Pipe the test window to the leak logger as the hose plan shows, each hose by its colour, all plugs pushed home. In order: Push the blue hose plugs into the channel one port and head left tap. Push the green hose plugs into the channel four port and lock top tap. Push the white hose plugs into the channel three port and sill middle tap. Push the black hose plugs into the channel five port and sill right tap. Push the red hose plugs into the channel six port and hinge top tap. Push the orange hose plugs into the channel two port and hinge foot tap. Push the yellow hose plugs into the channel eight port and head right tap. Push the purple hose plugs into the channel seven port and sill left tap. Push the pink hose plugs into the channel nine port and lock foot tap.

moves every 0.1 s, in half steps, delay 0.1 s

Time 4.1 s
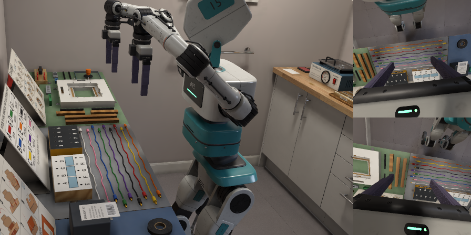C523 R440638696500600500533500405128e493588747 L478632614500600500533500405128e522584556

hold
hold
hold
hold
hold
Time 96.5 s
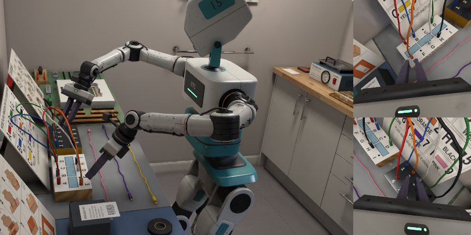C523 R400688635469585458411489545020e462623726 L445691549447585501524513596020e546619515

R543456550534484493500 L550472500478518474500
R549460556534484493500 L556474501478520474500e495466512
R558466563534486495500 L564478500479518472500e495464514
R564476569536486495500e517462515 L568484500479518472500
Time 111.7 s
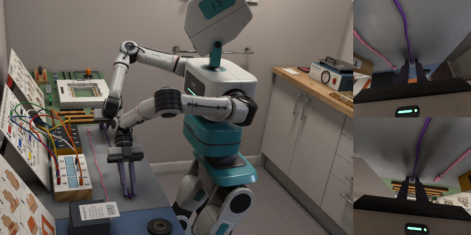C523 R434711691478571567405500469020e458622708 L479711553522571433595500531020e505620552

hold
hold
hold
hold
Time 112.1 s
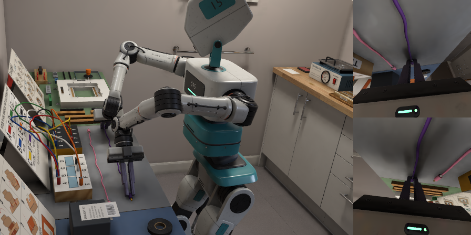C523 R434711691478570568405500469011e458622707 L480711553522571433595500531011e505620552

hold
hold
R498492500492504501500e505482514 L498492498505498506500
R498480498484506501500e509474531 L498482498511494511500
R500468498476510504500 L498472500518488517500
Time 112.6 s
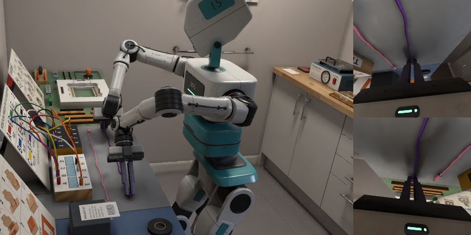C523 R434710691479573565404498471010e458620708 L479710552521573435595502532010e506619551

R500464496468514505500 L498468502522486520500
R497460492464516505500 L496466500524484524500
R495456488466516505500 L494462499526484526500
R492452483466516505500 L490456501526484524500
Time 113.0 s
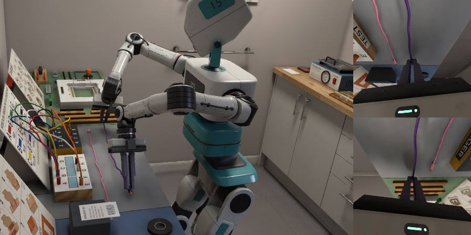C523 R433702690482586548402489482010e462615723 L479703553514586450589511544010e515612540

R488448473464516505500 L486450501526484524500e560472455
R485448463464516505500 L478448504524484524500
R480448456466516505500 L468446505524484524500
R475452444466516505500 L458448506526484524500
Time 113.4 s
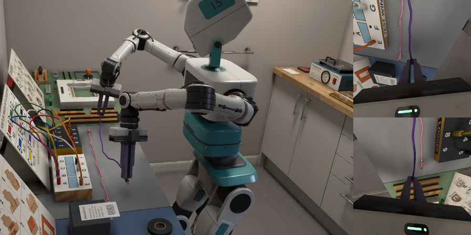C523 R431690683483595525402483498010e468612734 L475692553502595469580517557010e528606530

R470458434464516505500 L450452506526484526500
R468468429464516505500 L441462509524484526500
R465478425464516505500 L435472510524484524500
R465490423464514507500e495502492 L431486512526484524500
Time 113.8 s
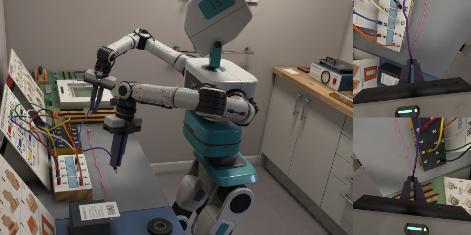C523 R424682669481598502403481516010e469611736 L463682555486598487569519570010e536606525

R465498425464514507500 L429496512526484526500
R468506431464516505500 L435506512525484528500
R468514435464516505500 L439514513525484528500
R469518442464516507500 L447522513524484526500e511526485
